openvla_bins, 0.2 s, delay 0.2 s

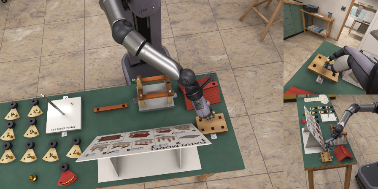R 286 79 912, 60 32 73, 4 90 -44, 0, tips 13 30 104, 14 47 106, 6 37 55, -8 34 50. Base. Camera 958, -9 -43 -90

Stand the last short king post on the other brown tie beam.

118 114 113 128 128 128 0 128 128 128 128 128 128 128 129 128 128 128 128 128 128 128
